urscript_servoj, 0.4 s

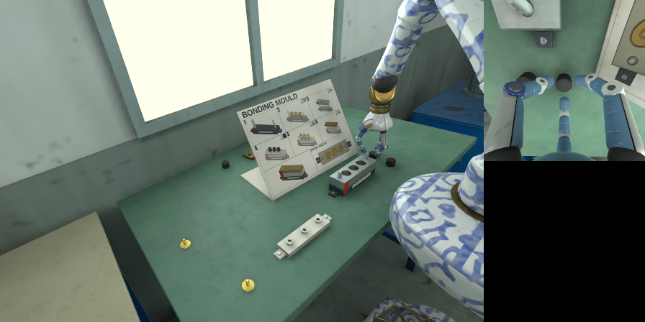R joints 23 41 -9 110 12 31 -10, 437 -216 856, -1 1 -100, 87 -49 -1, 40, tips 0 -27 147, 25 14 147, -25 14 147. Torso joints 577. Base. Camera 21 616 1375, 72 -46 -52, -59 -80 -12
servoj([0.3953, 0.7082, -0.1578, 1.9199, 0.2076, 0.5401, -0.1791])
rq_move(183)
set_thumb([0.000, -0.027, 0.147])
set_index([0.025, 0.014, 0.147])
set_middle([-0.025, 0.014, 0.147])
set_torso([0.577])
set_base([0.000, 0.000, 0.0000])

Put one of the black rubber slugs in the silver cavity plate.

servoj([0.4013, 0.7303, -0.1510, 1.9186, 0.2123, 0.5162, -0.1843])
rq_move(228)
set_thumb([0.000, -0.015, 0.144])
set_index([0.012, 0.007, 0.143])
set_middle([-0.011, 0.007, 0.144])
set_base([0.000, 0.000, -0.0004])
